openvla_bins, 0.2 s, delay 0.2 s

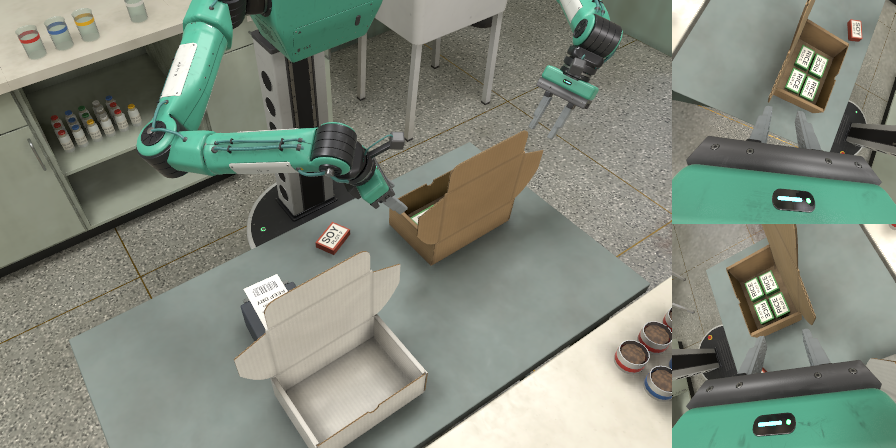R 114 -55 1161, 56 35 75, 33 73 -60, 54. L 450 -207 1274, -38 83 40, -74 -54 40, 35. Base. Camera 1048, -5 -67 -74

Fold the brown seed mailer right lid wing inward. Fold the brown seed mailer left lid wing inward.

138 138 116 126 120 110 106 132 133 124 120 139 144 81 128 128 128
